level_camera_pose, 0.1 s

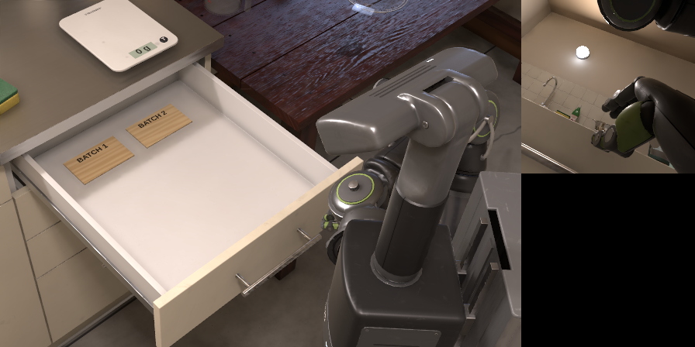R 195 1070 844, -90 34 27, -27 -92 28, 33, tips 16 25 113, 24 74 114, 7 75 114, -11 75 111, -28 79 98. Camera 1189, 5 74 68, 100 -6 0
R549768461410534527473408528033t500500500i500500500m500500500r500500500l500500500

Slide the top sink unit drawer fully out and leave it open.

R549767461410533527474407527034i500501500m501500500l500499500
